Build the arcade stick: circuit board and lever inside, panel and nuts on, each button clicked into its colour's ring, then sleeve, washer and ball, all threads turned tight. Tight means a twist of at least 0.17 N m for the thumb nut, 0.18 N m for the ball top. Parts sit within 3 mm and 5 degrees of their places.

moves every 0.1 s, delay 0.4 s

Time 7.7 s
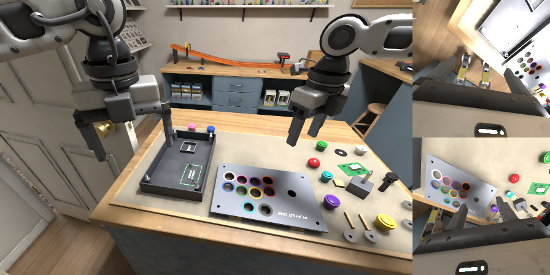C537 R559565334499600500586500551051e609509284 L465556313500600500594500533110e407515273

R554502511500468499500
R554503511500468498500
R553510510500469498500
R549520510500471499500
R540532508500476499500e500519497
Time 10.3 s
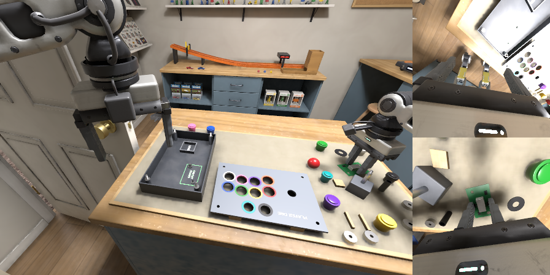C537 R616603345500600500485500599032e617555273 L465556313500600500594500533110e407515273

hold
R500500500500500500495
R500500500500500500504
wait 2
Re498505502
Re494516503
Re491523504
R500500500e488525506
Re486525507
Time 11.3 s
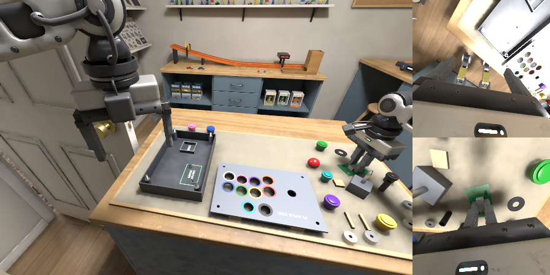C537 R615603345500600500485500599015e617555273 L465556313500600500594500533110e407515273

Re485524508
Re484522509
R500495500e489513508 L497500497500499500500
R499484500e500496505 L490501491500497500500
R494471500500499499500e510481503 L481501482500494500500
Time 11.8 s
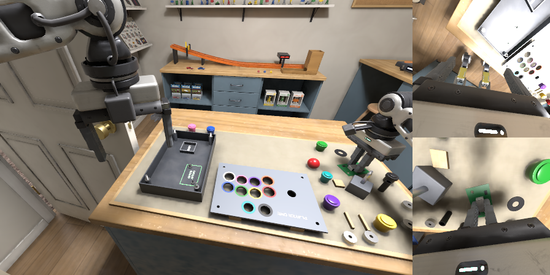C537 R615603345499600500485500599015e611566275 L465556313500600500594500533110e407515273

R484460499500496500500e515469502 L471501473500491500500
R470462499500492500500e515465501 L465502467500489500500
R456474498500488500500e513467500 L463502465500488500500
R448488497500486501500e510469501 L463503465499488500500
R445496497499485501500e506469505 L464502466499488500500
